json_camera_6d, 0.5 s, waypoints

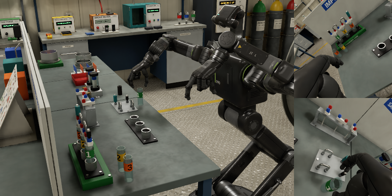R -44 -73 1818, 3 93 36, -99 7 -10, 56, tips 15 11 124, 24 82 126, 7 82 125, -10 40 66, -22 39 60. L 212 -17 1284, 3 93 36, 93 -16 33, 96, tips 15 12 123, 23 -106 124, 6 -106 125, -10 -40 66, -21 -39 59. Base. Camera 706, -3 -93 -36
{"right": {"position": [-0.044, -0.073, 1.818], "rotation": [0.118, 0.354, -0.928, -0.993, 0.067, -0.100], "gripper": 0.056, "thumb": [0.015, 0.011, 0.124], "index": [0.024, 0.082, 0.126], "middle": [0.007, 0.082, 0.125], "ring": [-0.010, 0.040, 0.066], "little": [-0.022, 0.039, 0.060]}, "left": {"position": [0.212, -0.017, 1.284], "rotation": [-0.369, -0.325, 0.871, 0.929, -0.161, 0.334], "gripper": 0.096, "thumb": [0.015, 0.012, 0.123], "index": [0.023, -0.106, 0.124], "middle": [0.006, -0.106, 0.125], "ring": [-0.010, -0.040, 0.066], "little": [-0.021, -0.039, 0.059]}, "base": [0.000, 0.000, 0.000]}

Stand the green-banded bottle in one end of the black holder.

{"right": {"position": [-0.040, -0.039, 1.834], "rotation": [0.118, 0.354, -0.928, -0.993, 0.067, -0.101], "gripper": 0.040, "thumb": [0.015, 0.020, 0.124], "index": [0.024, 0.073, 0.126], "middle": [0.006, 0.073, 0.125], "ring": [-0.010, 0.040, 0.066], "little": [-0.021, 0.039, 0.060]}, "left": {"position": [0.212, -0.017, 1.284], "rotation": [-0.369, -0.324, 0.871, 0.929, -0.162, 0.334], "gripper": 0.096, "thumb": [0.015, 0.012, 0.123], "index": [0.023, -0.106, 0.124], "middle": [0.005, -0.106, 0.125], "ring": [-0.010, -0.040, 0.066], "little": [-0.021, -0.039, 0.059]}, "base": [0.000, 0.000, 0.000]}
